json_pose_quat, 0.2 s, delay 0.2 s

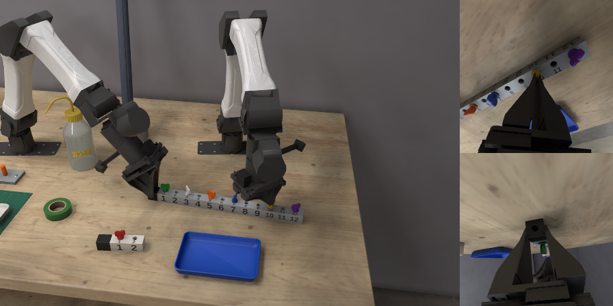R 279 94 20, 15 59 -79, -97 24 -1, 25. L 347 382 45, 1 -1 -100, 85 53 0, 2. Camera 1117 256 710, -82 3 -57, 3 100 1
{"right": {"position": [0.279, 0.094, 0.020], "rotation": [0.257, -0.582, 0.746, 0.197], "gripper": 0.025}, "left": {"position": [0.347, 0.382, 0.045], "rotation": [0.006, 0.483, 0.875, -0.001], "gripper": 0.002}}

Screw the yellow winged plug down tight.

{"right": {"gripper": 0.014}, "left": {"position": [0.348, 0.382, 0.045], "rotation": [0.008, 0.479, 0.878, -0.001], "gripper": 0.032}}
